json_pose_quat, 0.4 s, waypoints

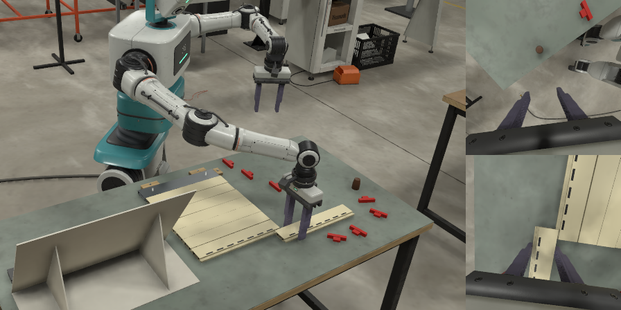R 603 -376 14, 0 0 -100, -71 70 0, 55. L 431 189 127, -3 10 -99, -95 -32 0, 68. Base. Camera 580 -1685 1006, -12 85 -50, 98 18 8
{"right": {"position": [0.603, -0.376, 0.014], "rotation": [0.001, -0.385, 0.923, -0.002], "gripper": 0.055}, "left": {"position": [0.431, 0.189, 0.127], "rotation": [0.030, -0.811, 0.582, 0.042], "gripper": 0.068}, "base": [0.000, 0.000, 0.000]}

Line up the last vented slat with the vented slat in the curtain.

{"right": {"position": [0.593, -0.385, 0.014], "rotation": [0.002, -0.384, 0.923, 0.001], "gripper": 0.044}}
